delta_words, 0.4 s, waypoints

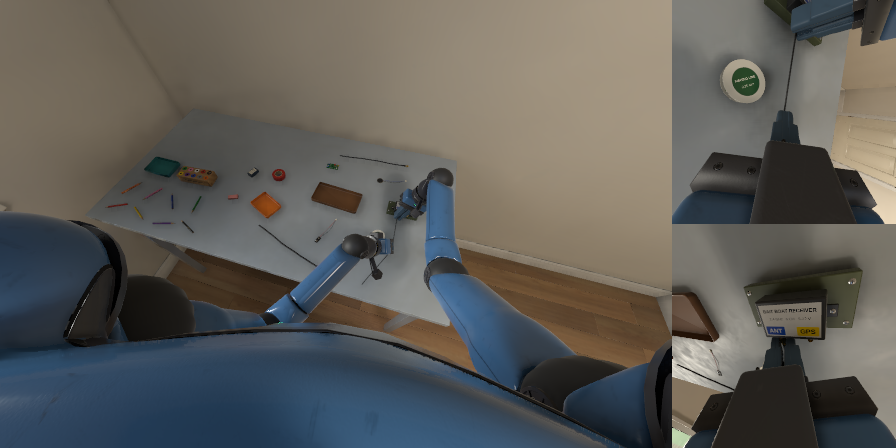R 244 752 480, -36 93 1, 90 35 -27, 8. L 192 746 345, 62 71 33, 78 -57 -24, 0. Base. Camera 1590, 0 86 51, 100 0 0

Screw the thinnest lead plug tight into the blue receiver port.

R right 2 down 1 near 1 tipaway 4 tipleft 13 open 15 L left 1 tipaway 0 open 1 B500500500
